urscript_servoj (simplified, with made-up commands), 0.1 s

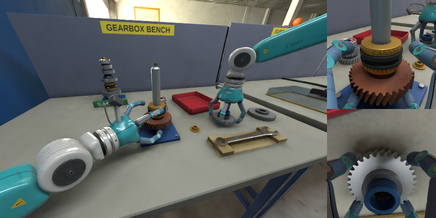R joints 54 84 -76 108 -96 65 12, 389 -432 25, 0 0 -100, -90 -43 0, 84, tips 0 -50 123, 50 0 123, 0 48 123, -47 0 123. L joints 33 13 -58 88 -139 6 -54, 441 -136 72, 42 -91 -7, -63 -34 70, 93, tips 0 53 123, 53 0 123, 0 -53 123, -53 0 123. Torso joints 438. Base. Camera 158 -41 259, 79 -40 -46, -45 -89 0
right: servoj([0.9506, 1.4698, -1.3188, 1.8914, -1.6706, 1.1316, 0.2138])
right: rq_move(84)
right: set_thumb([0.000, -0.050, 0.123])
right: set_index([0.050, 0.000, 0.123])
right: set_middle([0.000, 0.048, 0.123])
right: set_ring([-0.047, 0.000, 0.123])
left: servoj([0.5731, 0.2271, -1.0063, 1.5397, -2.4203, 0.1075, -0.9416])
left: rq_move(67)
left: set_thumb([0.000, 0.053, 0.123])
left: set_index([0.053, 0.000, 0.123])
left: set_middle([0.000, -0.053, 0.123])
left: set_ring([-0.053, 0.000, 0.123])
set_torso([0.438])
set_base([0.000, 0.000, 0.0000])

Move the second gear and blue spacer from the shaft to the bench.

right: servoj([0.9785, 1.5085, -1.2952, 1.9273, -1.6392, 1.1676, 0.2134])
right: rq_move(40)
right: set_thumb([0.000, -0.062, 0.123])
right: set_index([0.063, 0.000, 0.123])
right: set_middle([0.000, 0.062, 0.123])
right: set_ring([-0.062, 0.000, 0.123])
left: servoj([0.6076, 0.1810, -1.0116, 1.4714, -2.4128, 0.0943, -0.9434])
left: rq_move(66)
left: set_thumb([0.000, 0.054, 0.123])
